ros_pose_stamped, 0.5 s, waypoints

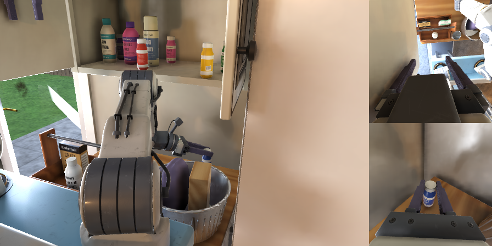R 876 -143 1102, 54 -77 -35, -82 -58 0, 29. L 533 255 1575, 0 0 -100, 0 -100 0, 80. Camera 14 -384 1574, 86 34 -37, 37 -93 1
right_pose: {position: {x: 0.8759, y: -0.1433, z: 1.1020}, orientation: {x: 0.731, y: -0.378, z: 0.504, w: 0.263}}
right_gripper: {position: 0.0289}
left_pose: {position: {x: 0.5334, y: 0.2548, z: 1.5746}, orientation: {x: 1.000, y: 0.000, z: 0.000, w: 0.000}}
left_gripper: {position: 0.0800}

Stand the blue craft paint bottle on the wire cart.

right_pose: {position: {x: 0.8759, y: -0.1433, z: 1.0980}, orientation: {x: 0.731, y: -0.378, z: 0.504, w: 0.263}}
right_gripper: {position: 0.0524}
left_pose: {position: {x: 0.5332, y: 0.2547, z: 1.5747}, orientation: {x: 1.000, y: 0.000, z: 0.000, w: 0.000}}
